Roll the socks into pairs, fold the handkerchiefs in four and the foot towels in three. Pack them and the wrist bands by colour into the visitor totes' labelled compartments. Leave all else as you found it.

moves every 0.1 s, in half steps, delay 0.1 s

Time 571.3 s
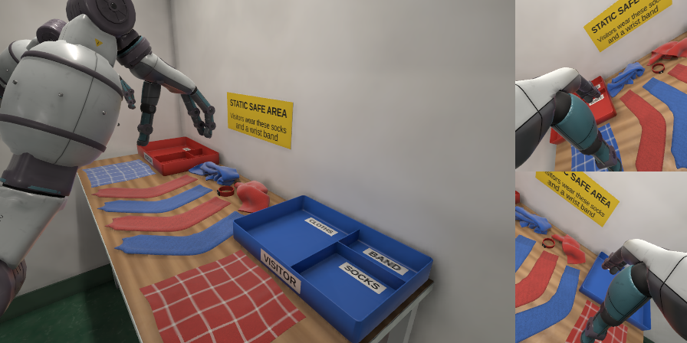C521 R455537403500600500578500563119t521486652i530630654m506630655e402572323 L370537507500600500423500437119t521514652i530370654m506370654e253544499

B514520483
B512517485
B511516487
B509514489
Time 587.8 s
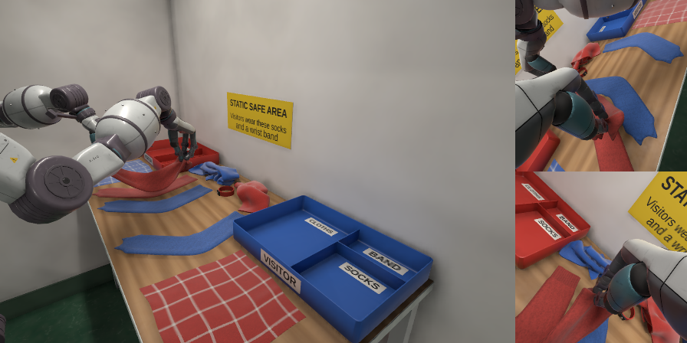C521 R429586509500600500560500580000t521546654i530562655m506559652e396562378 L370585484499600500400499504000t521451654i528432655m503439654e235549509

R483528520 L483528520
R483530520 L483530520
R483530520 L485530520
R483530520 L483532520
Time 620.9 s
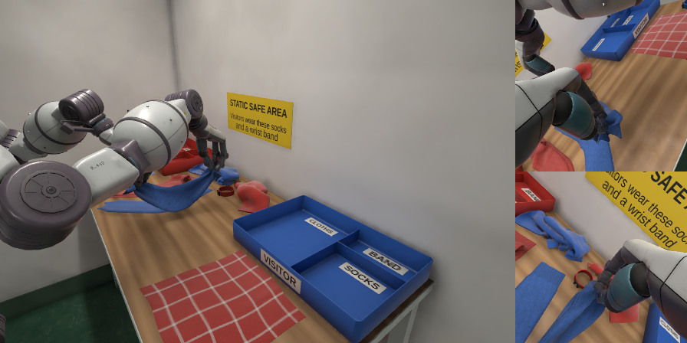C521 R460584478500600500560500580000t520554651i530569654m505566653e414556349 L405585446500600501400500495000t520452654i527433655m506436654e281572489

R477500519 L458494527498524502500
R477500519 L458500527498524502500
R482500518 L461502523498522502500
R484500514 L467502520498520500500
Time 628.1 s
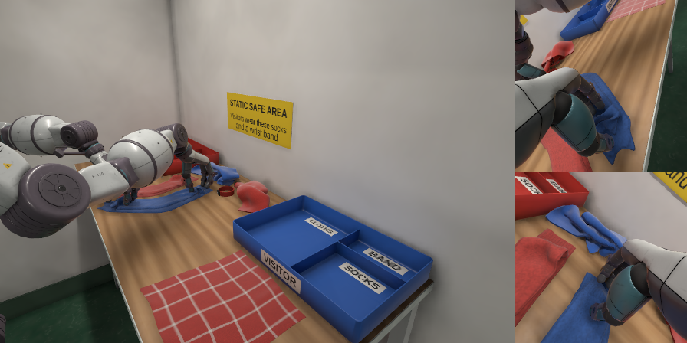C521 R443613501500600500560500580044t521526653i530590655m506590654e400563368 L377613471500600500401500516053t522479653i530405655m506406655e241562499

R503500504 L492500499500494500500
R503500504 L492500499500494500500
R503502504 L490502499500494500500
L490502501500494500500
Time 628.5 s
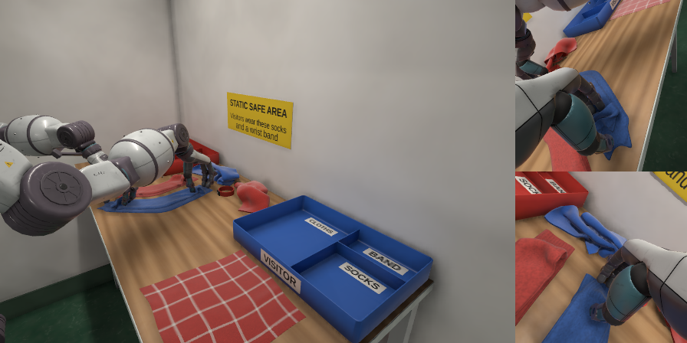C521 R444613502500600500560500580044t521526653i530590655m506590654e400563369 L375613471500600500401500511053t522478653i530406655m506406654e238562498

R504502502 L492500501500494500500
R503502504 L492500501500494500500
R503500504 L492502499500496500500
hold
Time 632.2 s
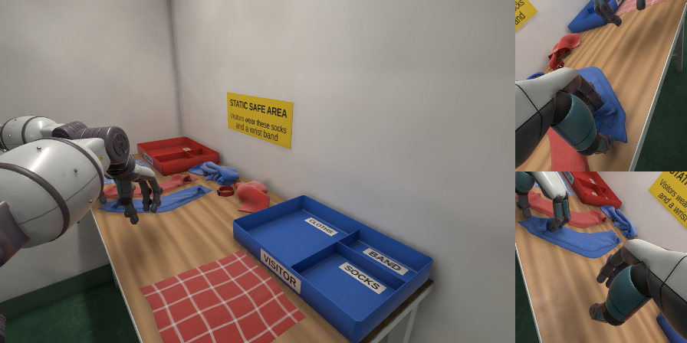C521 R421598421500600500524500597044t521526653i530590655m506590654e403553282 L374614471501600500400501506053t522478653i530406655m506405654e235563496

L502504498500494486500
hold
L502500500500500498500
hold
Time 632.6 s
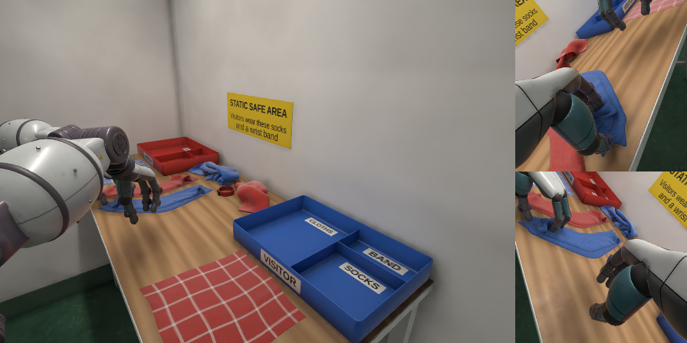C521 R420597421500600500524500597044t521526653i530590655m506590654e403553282 L374614471509600500400509503053t522478653i530406655m506405654e232563494

hold
hold
R500500500
L500504500
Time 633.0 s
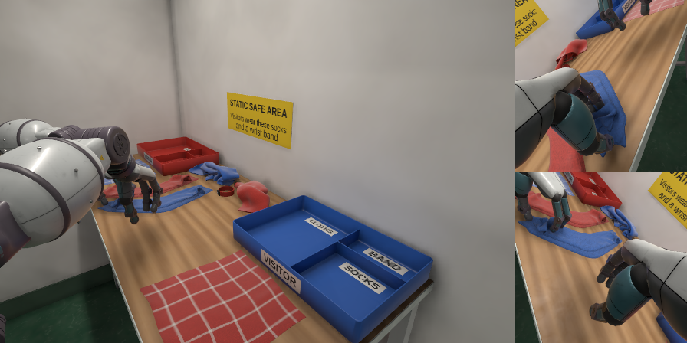C521 R420598421500600500524500597044t521526653i530590655m506590654e403553282 L375614471509600499400509504052t522478653i530406655m506405654e232563494

hold
L500506500
hold
L500506500
Lt499500500
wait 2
Lt500499500i500502500m500502500
L504504500t500496500i500505500m500505500
L506504501i500505500
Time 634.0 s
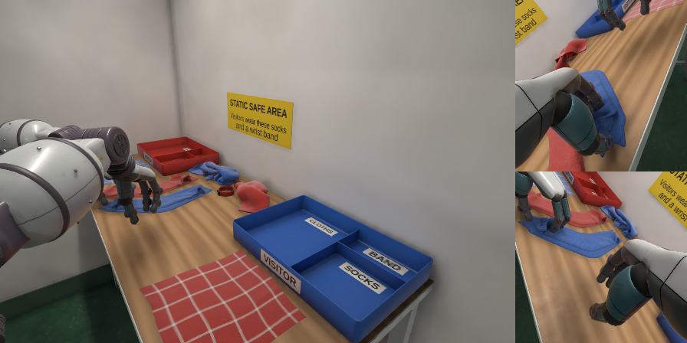C521 R420598421500600500524500597044t521526653i530590655m506590654e403553282 L375614471508600499400508504051t521478653i530407655m506406654e232564494

L508504501t500496500i500505500m500505500
L506504501500500500500t500496500i500505500m500505500
L506504501i500505500m500505500
L506504501t500496500i500506500m500505500
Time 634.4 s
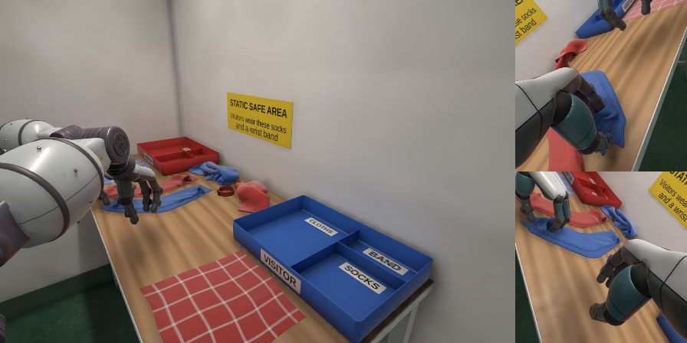C521 R421598421500600500524500597044t521526653i530590655m506590654e403553282 L376614471508600499400508504040t521474653i530413655m506413654e234564494

L506504501t500496500i500506500m500505500
L506504501500500500500t500496500i500506500m500505500
L506504501t500496500i500506500m500505500
L506504501t500496500i500506500m500505500
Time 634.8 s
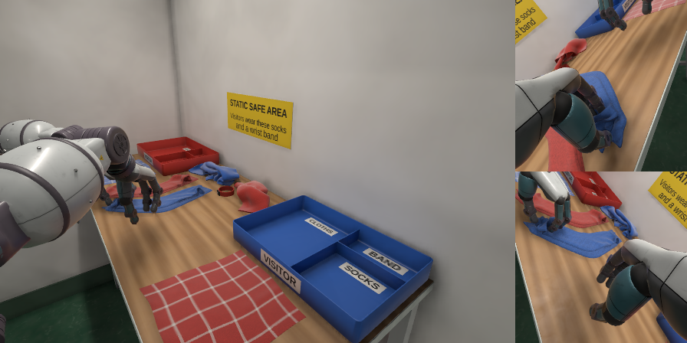C521 R421598421500600500524500597044t521526653i530590655m506590654e403553282 L377614471507600499400507504030t521470653i530420655m506419654e235565494

L506504501500500500500t500496500i500506500m500505500
L506504501t500495500i500507499m500505500
L508504501t500495500i500507499m500505500
L506504501500500502500t500495500i500506500m500505500
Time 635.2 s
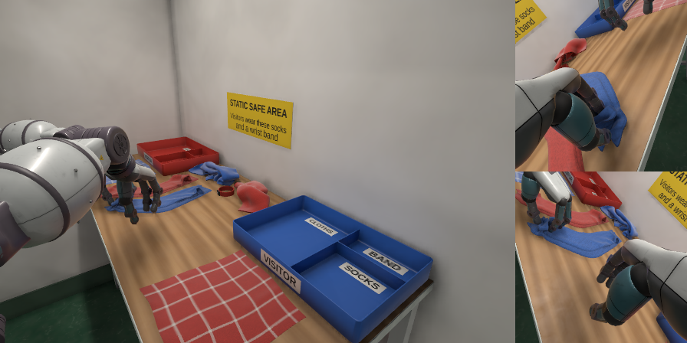C521 R421598421500600500524500597044t521526653i530590655m506590654e403553282 L378615471507600499400507504019t521466653i530428655m506426654e236565494

L506504501t500495500i500505500m500505500
L506504501t500495500i500506500m500505500
L506506501t500495500i500506500m500505500
L504506500t500494500i500506499m500505500
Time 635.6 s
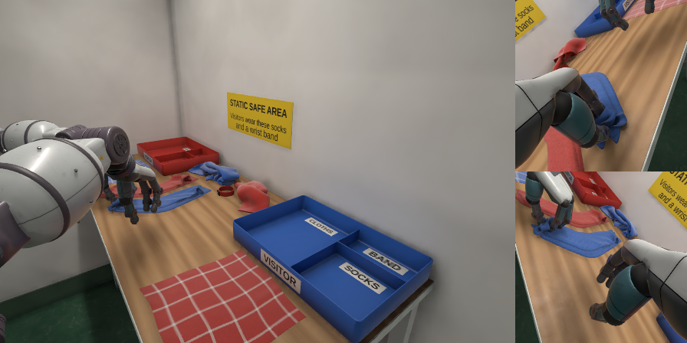C521 R421598421500600500524500597044t521526653i530590655m506590654e403553282 L380615471506600499400507504007t521461653i530434655m506432654e238566494

L502504500t501493500m500505500
Lt501498499m500505500
L500506500t501489497i500506498m500502499
Lt502477493i499515495m500506497
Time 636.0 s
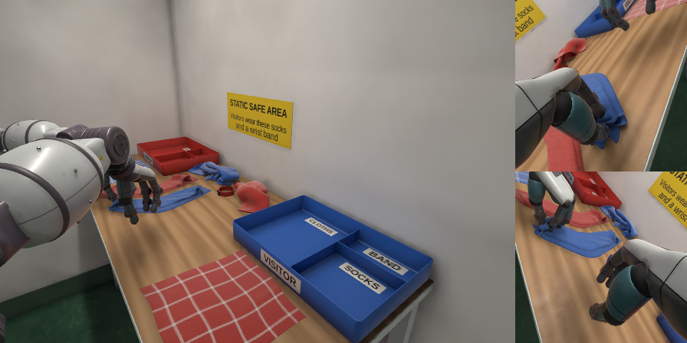C521 R421598421500600500524500597044t521526653i530590655m506590654e403553282 L380614471506600499400506504004t521461654i530436655m506437655e239566494

Lt504466488i499521491m501509495
Lt504464486i498523489
Li499524489m501510495
hold
Lt504465486
hold
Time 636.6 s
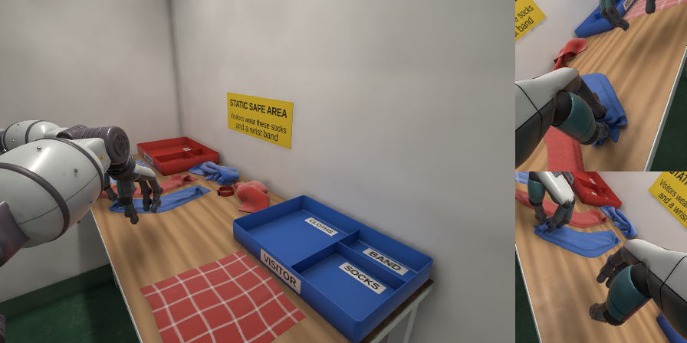C521 R421598421500600500524500597044t521526653i530590655m506590654e403553282 L380615471506600499400507504001t521458654i531437655m507437654e238566494

L504500498502500504500
L512494499501500508500
L520484500501500512500
L526476499500500516500
L531472498502500518500
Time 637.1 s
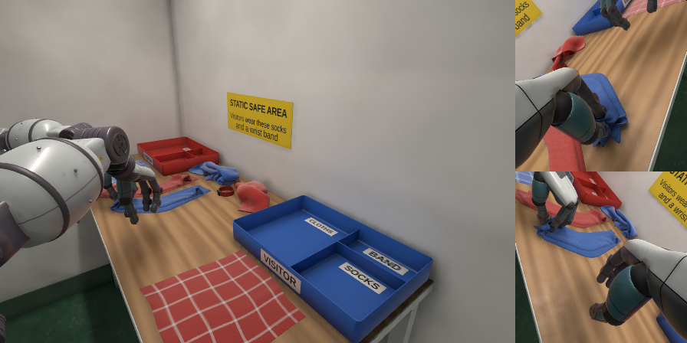C521 R421597421500600500524500597044t521526653i530590655m506590654e404553282 L383612471500600500400500503000t521458654i531437655m507437654e247567495

L532472498502500520500
L531476498502500520500t504464486
L528480499502500520500
L524490499502500520500
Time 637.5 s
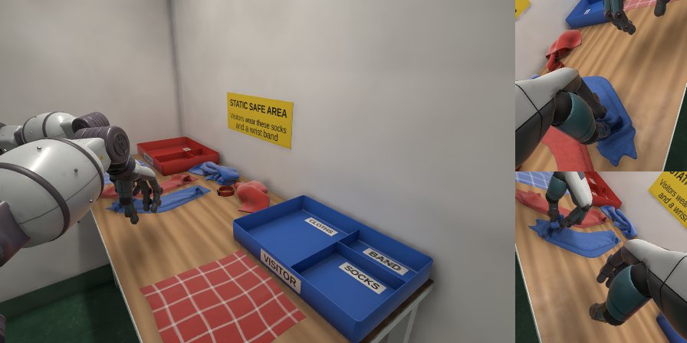C521 R421597421500600500524500597044t521526653i530590655m506590654e404553282 L388607470486599501401486503000t521458654i531437655m507437654e262567497

L524496499500500520500m500510495
L522500501500500520500
L522500501502500520500
L522500499502500520500
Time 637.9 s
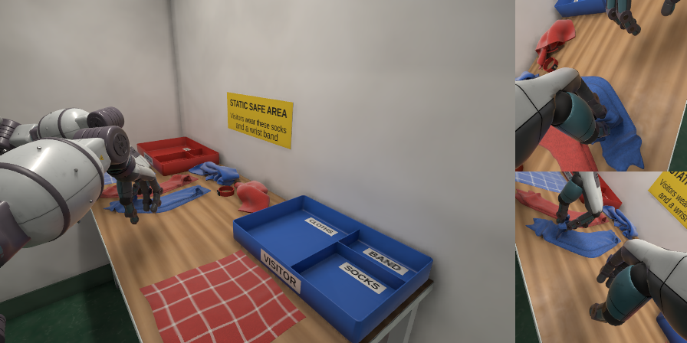C521 R421598421500600500524500597044t521526653i530590655m506590654e404553282 L392606470472596501404472503000t522457654i531437655m506438654e275567497

L522500499500500520500
L522502499502500520500
L522502501502500520500
L520504498502500518500
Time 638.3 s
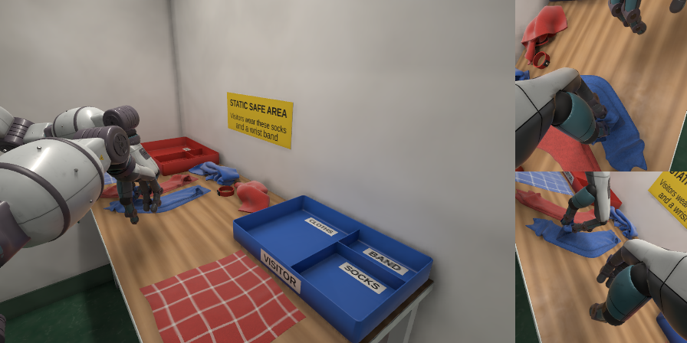C521 R421598421500600500524500597044t521526653i530590655m506590654e404553282 L396606470458591502409458503000t522458654i531437655m506438654e288565496

L518508500502500518500
L518512498502500520500
L516514500500500520500
L516514500500500518500
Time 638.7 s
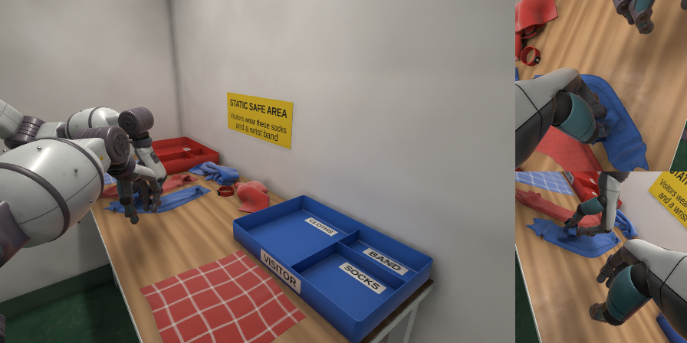C521 R421598421500600500524500597044t521526653i530590655m506590654e404553282 L400608470446584502416446502000t522458654i531438655m506438654e299564494

L512514499500500516500
L510508499501500512500
L506508499501500510500
L504504500
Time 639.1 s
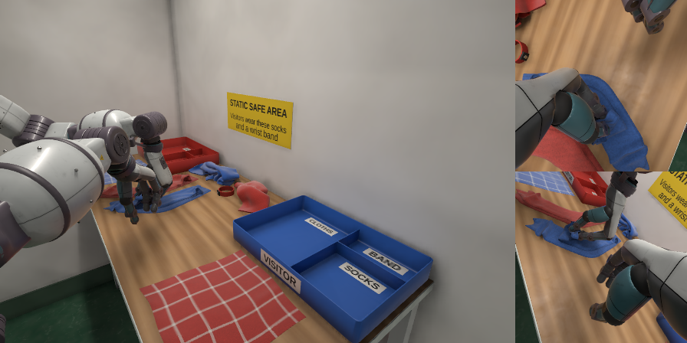C521 R421598421500600500524500597044t521526653i530590655m506590654e404553282 L402610470437577502423437503000t522458654i531438655m506438654e306563491

Lm501509495
hold
hold
hold
hold
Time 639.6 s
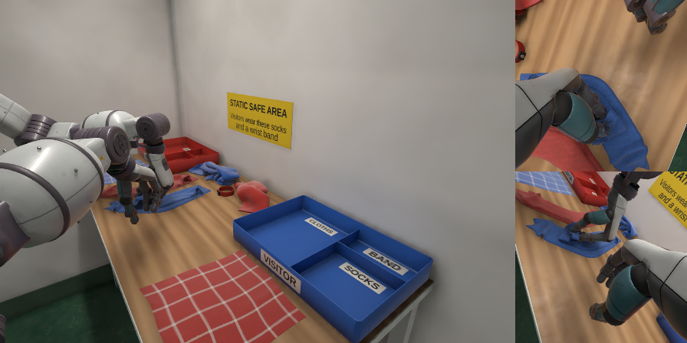C521 R421598421500600500524500597044t521526653i530590655m506590654e403553282 L402610470436577502423436502000t522458654i531438655m506439654e307562491

hold
L500502500
L500502500500500502500t503471489i497516493m500504497
L500502500502500504500t501489496i498496500m499493500
L500502500t500504499i500485500m500487500
L500502500500500502500t501508499i502484499m500485500
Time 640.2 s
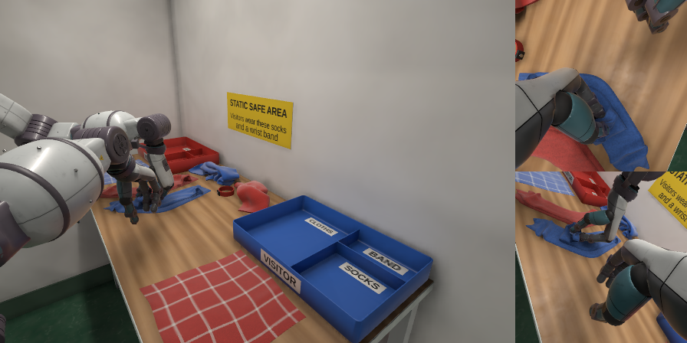C521 R421598421500600500524500597044t521526653i530590655m506590654e403553282 L402611470434575503425434502004t521456653i529431655m506431654e308562491

L498502500500500504500t500511501i502485499m500485501
Lt500506501i501493500m500492501
L500502500t500502500i500499500
hold
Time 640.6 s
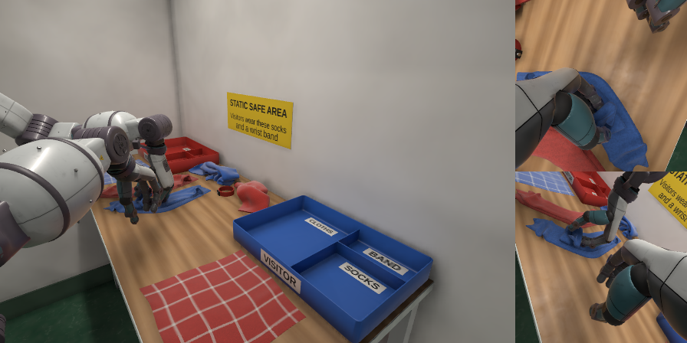C521 R421598421500600500524500597044t521526653i530590655m506590654e403553282 L402611470433574503426433502025t521465653i530419654m506420654e309562491

Lt500499500
Lm500498501
hold
L502500500t500502500i500498500m500495501
L512490499t500506500i500495500m500491501
L524478499t500509500i500492500m499486501
L530466500498500498500t500510500i500490500m499483500
L524460499499500494500m500491500
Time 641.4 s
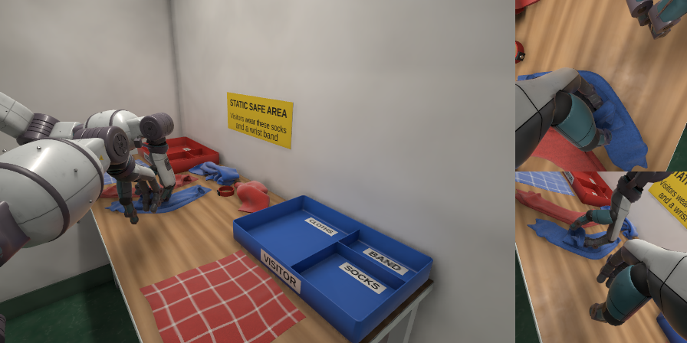C521 R421598421500600500524500597044t521526653i530590655m506590654e403553282 L405608470433574502426433502041t521472653i530412654m506409655e312560490

L506460499499500488500m500499500
L488466501500500482500m500504500
L473470503499500476500
L466472502499500472500
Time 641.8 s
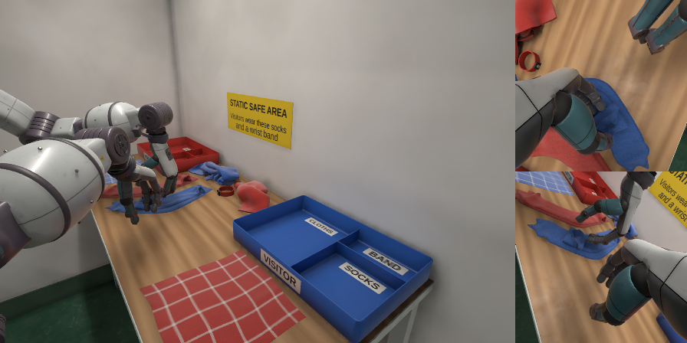C521 R421598421500600500524500597044t521526653i530590655m506590654e403553282 L406600470441581502419441502050t521477653i530407654m505406655e306561494

L460478501499500472500
L458484501499500474500
L452496500497500473500
L447508502497500473500
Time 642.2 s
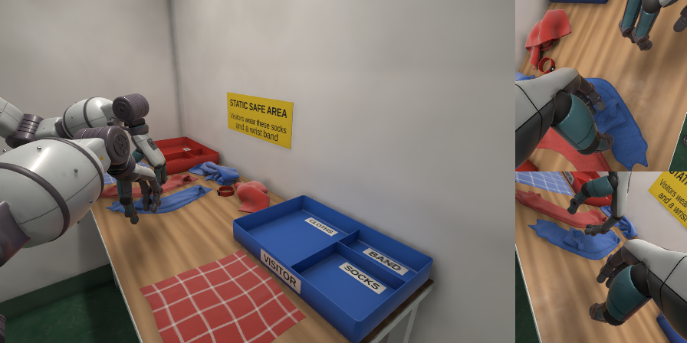C521 R421598421500600500524500597044t521526653i530590655m506590654e403553282 L399596470459591502409459503050t521477653i530407654m505406655e288564497

L443518503497500473500
L443520503499500474500
L441522501499500472500
L443522501499500472500
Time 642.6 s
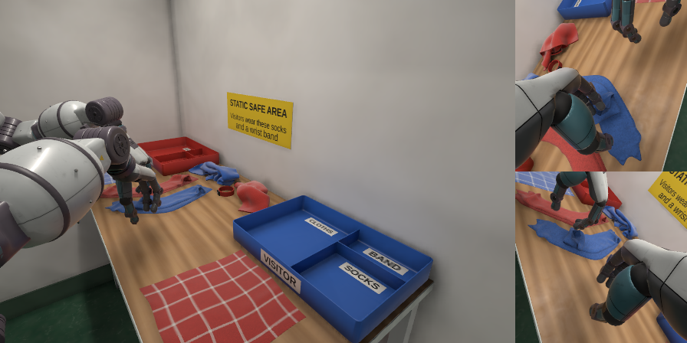C521 R421598421500600500524500597044t521526653i530590655m506590654e403553282 L388600470478598502402478503050t521477653i530407654m505406655e264566498

L447520502499500476500
L456518501498500480500
L466514502498500484500
L474512501499500488500
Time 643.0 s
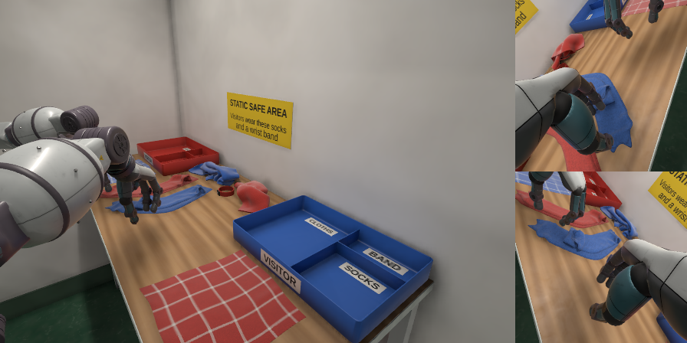C521 R420597421500600500524500597044t521526653i530590655m506590654e403553282 L378603471495600501400495503050t521477653i530407654m505406655e244565497

L486506500499500492500
hold
hold
hold
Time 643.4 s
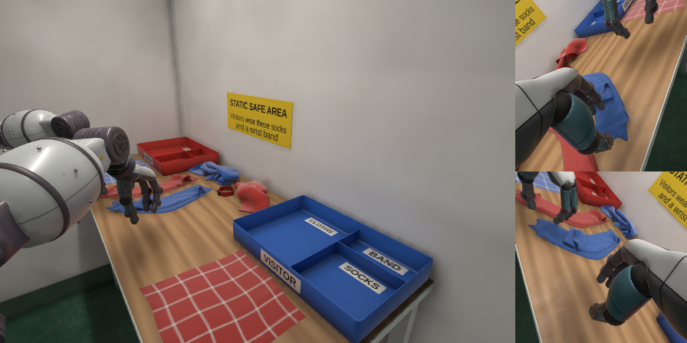C521 R421598421500600500524500597044t521526653i530590655m506590654e403553282 L376604471500600500400500504050t521477653i530407654m505406655e239564497

L504512498t500498500i500501500m500502500
L508522499t500495500i500504500m500505500
L512536497
L514540498t500499500i500500501m500501500
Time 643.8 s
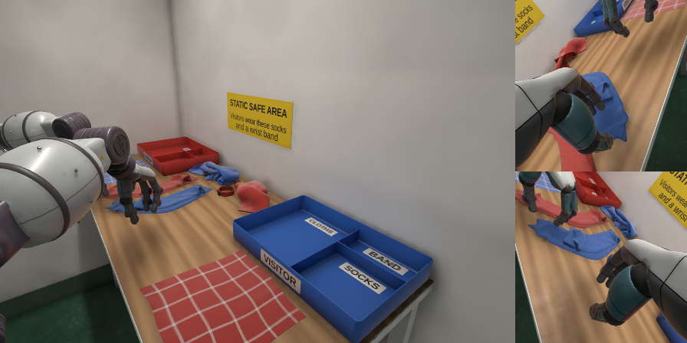C521 R421598421500600500524500597044t521526653i530590655m506590654e403553282 L377608471500600500400500504044t521474653i530409654m505410655e240565495

L510536497t500494499i500503500m501502499
L508522497500500500500t500499500i500501500m500501500
L504512498t500498500i500503500m500502500
Lt500502500i500501500m500500501
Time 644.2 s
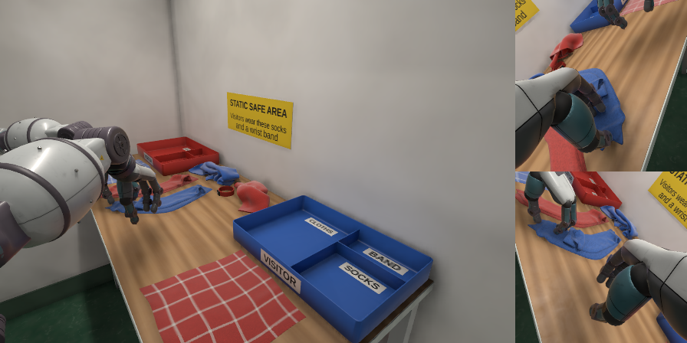C521 R421598421500600500524500597044t521526653i530590655m506590654e403553282 L380614470500600500400500503039t521470653i530411655m506412654e242567493

Lm501500500
Lm500499500
hold
L500502500
L500504500
L500506500m500501500
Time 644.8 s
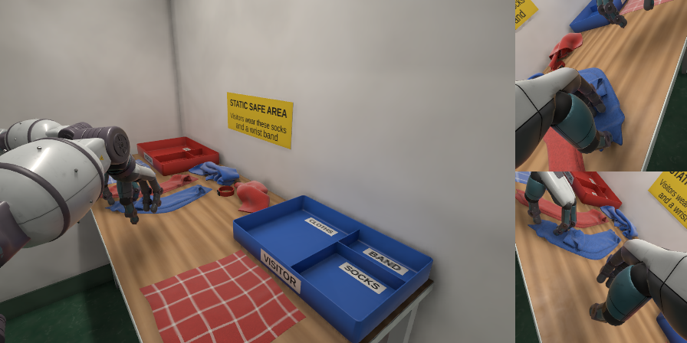C521 R421598421500600500524500597044t521526653i530590655m506590654e403553282 L380614470500600500400500503040t521472653i530413655m506411655e242568493

L500506500
L500506500
Li500499500
L498506500
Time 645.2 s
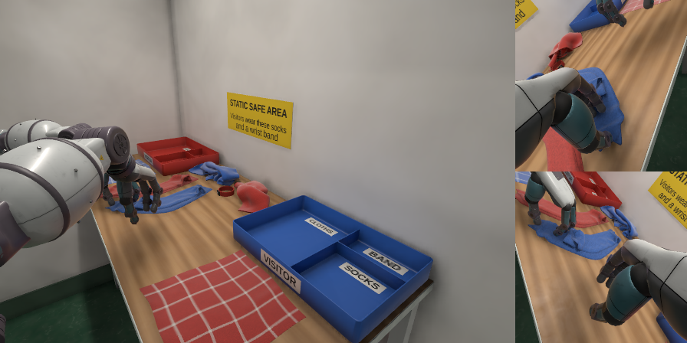C521 R421598421500600500524500597044t521526653i530590655m506590654e403553282 L380615470500600500400500504039t521472653i530413655m506412654e242568493

hold
hold
Lt500497500i500503500m500503500
L502504500t500496500i500504500m500505500
Lt500496500i500505500
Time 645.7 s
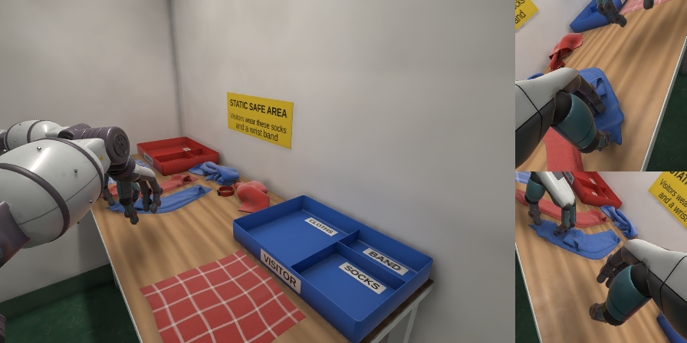C521 R420598421500600500524500597044t521526653i530590655m506590654e403553282 L380615470500600500400500504035t521470653i530415654m506415654e242568493

Lt500496500i500505500m500504500
L502506502t500497500i500505500m500504500
Lt500497500i500505500m500504500
L502504500t500496500i500505500m500504500
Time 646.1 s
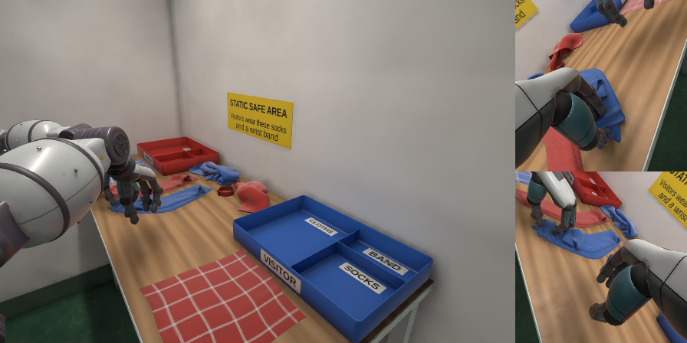C521 R421598421500600500524500597044t521526653i530590655m506590654e403553282 L380615470500600500400500504025t521466653i530421654m506420654e242568493

L502506500i500505500m500504500
Lt500496500i500505500m500504500
L502506502500500502500t500496500i500505500m500504500
Lt500496500i500505500m500504500
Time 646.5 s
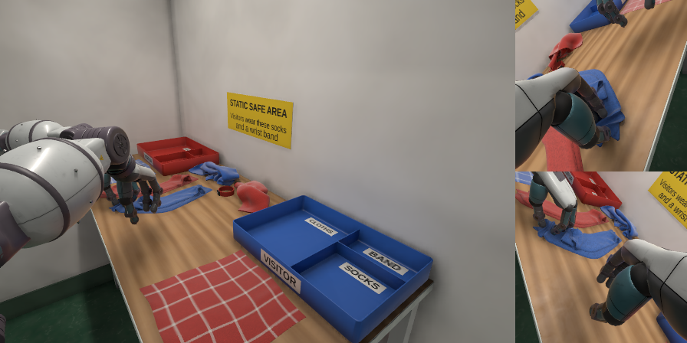C521 R421598421500600500524500597044t521526653i530590655m506590654e403553282 L381615470500600500400500504015t522462653i530427655m506425654e243568493

L502506500t500496500i500505500m500504500
L502506500t500496500i500505500m500504501
Lt500496500i500505500m500504501
Lt500495500i500505500m500504500
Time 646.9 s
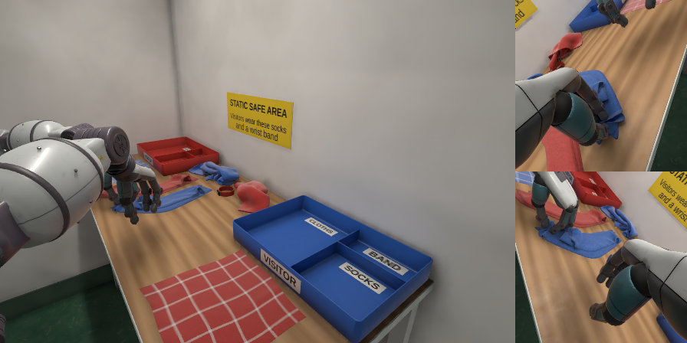C521 R421598421500600500524500597044t521526653i530590655m506590654e403553282 L381615470500600500400500504005t522457653i530433655m506431654e244568493

L500506500t500495500i500505500m500505500
Lt500495500i500506499m500505500
Lt500494500m500505500
Lt500497499i500503499m500502500
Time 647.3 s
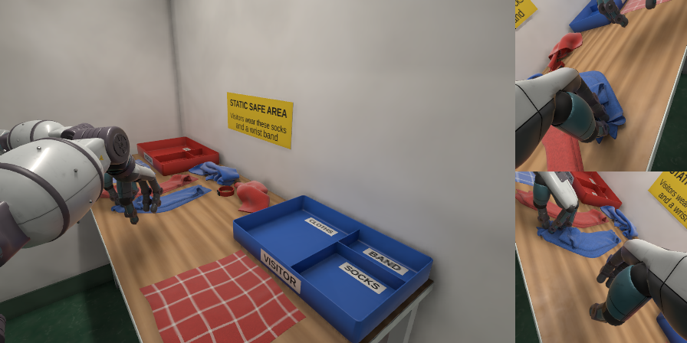C521 R421598421500600500524500597044t521526653i530590655m506590654e403553282 L381615470500600500400500504000t521455654i530436655m506436655e244568493

Lt501485495i499511496m500504498
Lt503473490i499518493m501508496
L504494500500500502500t504465485i499524489m501510494
L512488501500500504500m501510495
L522478503499498508500
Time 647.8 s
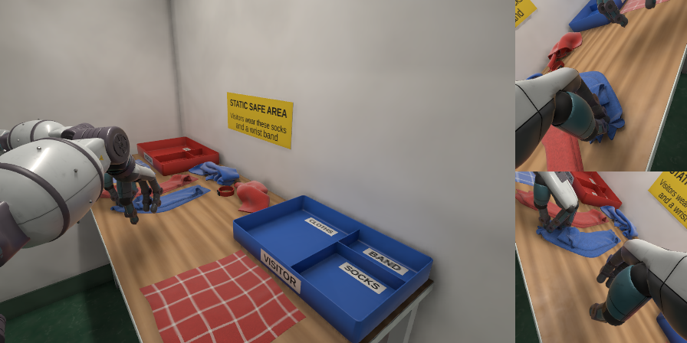C521 R420598421500600500524500597044t521526653i530590655m506590654e404553282 L382614470499600500400499504000t521450653i530442654m506437654e246568493

L528470501501498510500
L534464500501500512500
L534468500500500516500
L534476500500500520500
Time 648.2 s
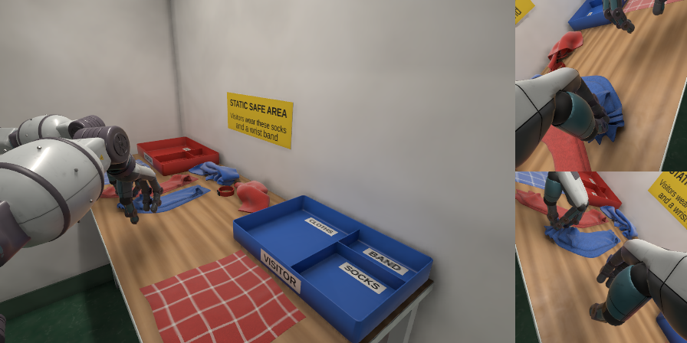C521 R421597421500600500524500597044t521526653i530590655m506590654e404553282 L387608470491600500400491503000t520451653i529440654m506437654e258569495

L532486500502500520500
L534490500502500520500
L532490500501500522500
L532490500501500522500
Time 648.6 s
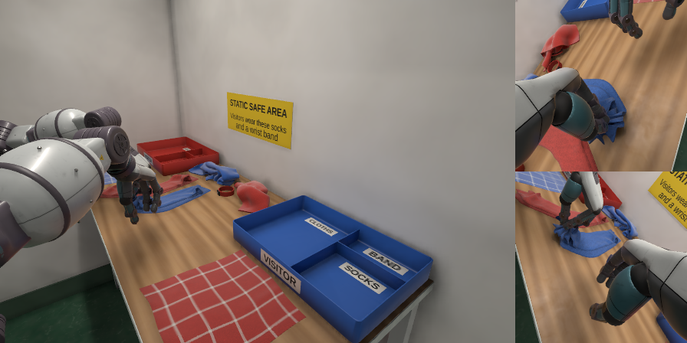C521 R421598421500600500524500597044t521526653i530590655m506590654e404553282 L394605470477597501403477503000t520450653i529440654m506437654e274568496

L532492498501500522500
L532496498499502522500
L530500500499500522500
L528506499501500522500
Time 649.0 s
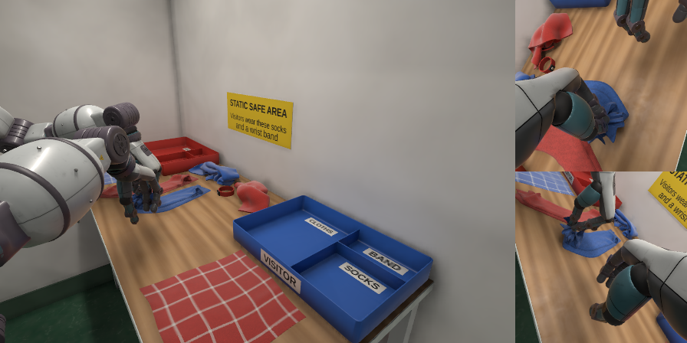C521 R421598421500600500524500597044t521526653i530590655m506590654e404553282 L400603470461592501408461503000t520450653i529440654m506437654e290566495

L527510497502500520500
L526510499502500520500
L526510501502500520500
L524512499502500520500
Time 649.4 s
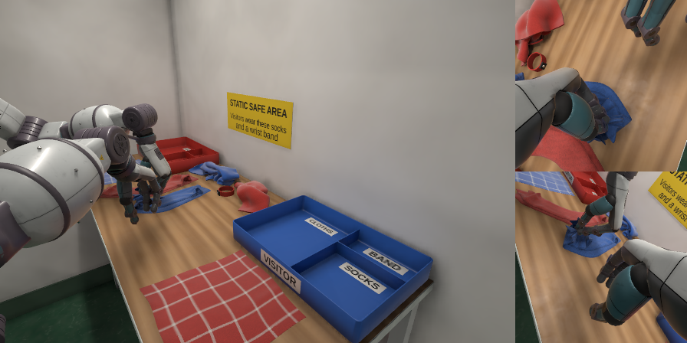C521 R421598421500600500524500597044t521526653i530590655m506590654e404553282 L404605470447585501415447502000t520450653i529440654m506437654e304563492

L522510501500500518500
L518508498500500514500
L514506500501502510500
L508504499501502506500
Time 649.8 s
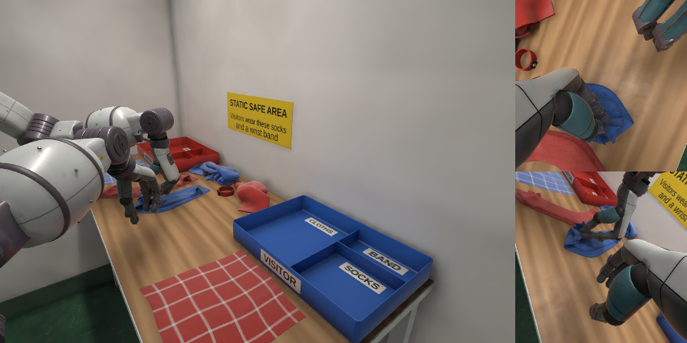C521 R421598421500600500524500597044t521526653i530590655m506590654e404553282 L408607470437578501422437502000t520450653i529440654m506437654e313561490

hold
hold
hold
hold
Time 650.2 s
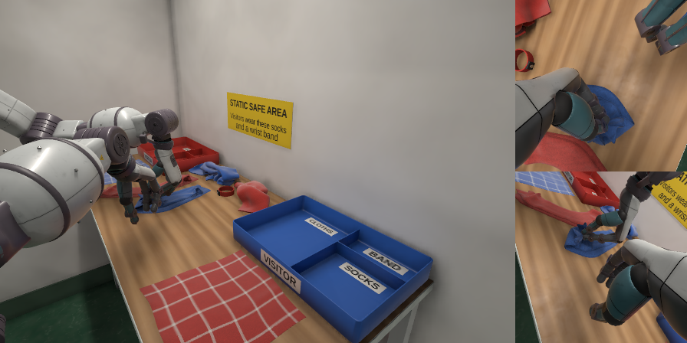C521 R421598421500600500524500597044t521526653i530590655m506590654e403553282 L409607470436577502424436503000t520450653i529440654m506437654e314561489

hold
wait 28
L506502501500500502500
L514502500500500504500
L522504499501500506500
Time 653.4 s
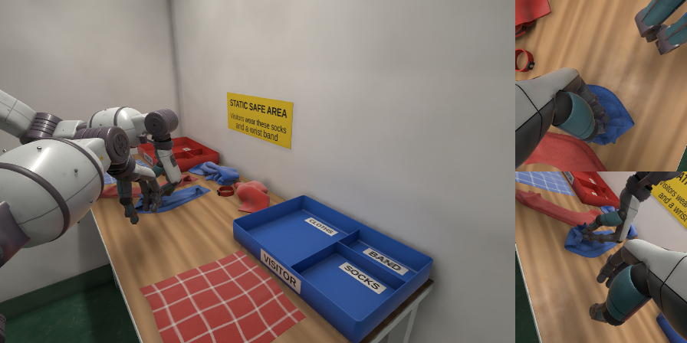C521 R420598421500600500524500597044t521526653i530590655m506590654e403553282 L410607470435576502424435503000t520450653i529440654m506437654e316560489

L526508499501500508500
L524512499501500508500
L518516500501500506500
L512514499502500504500
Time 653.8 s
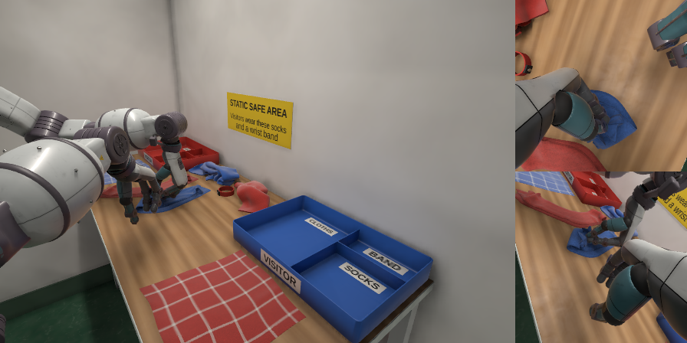C521 R421598421500600500524500597044t521526653i530590655m506590654e404553282 L414609469431572502428431502000t520450653i529440654m506437654e323558486

L508510499500500502500
L504506500500500502500
hold
hold
